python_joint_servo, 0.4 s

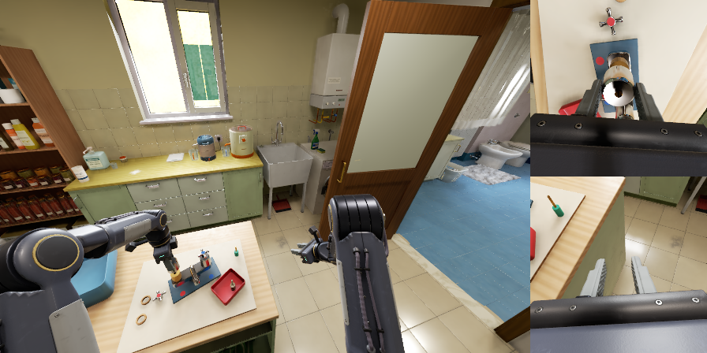R joints -11 48 -42 109 -72 -48 36, 561 -225 140, 64 43 -64, 56 -83 0, 34. L joints 10 40 3 81 -26 59 -68, 543 301 177, 0 0 -100, 96 28 0, 44. Torso joints 522. Base. Camera 63 -12 822, 85 -12 -51, -13 -99 0
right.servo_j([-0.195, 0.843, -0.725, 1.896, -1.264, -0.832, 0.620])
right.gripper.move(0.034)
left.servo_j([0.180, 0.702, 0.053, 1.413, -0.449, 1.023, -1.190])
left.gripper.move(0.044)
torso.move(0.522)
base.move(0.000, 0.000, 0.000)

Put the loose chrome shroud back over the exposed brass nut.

left.servo_j([0.195, 0.739, 0.044, 1.427, -0.460, 0.966, -1.185])
left.gripper.move(0.034)
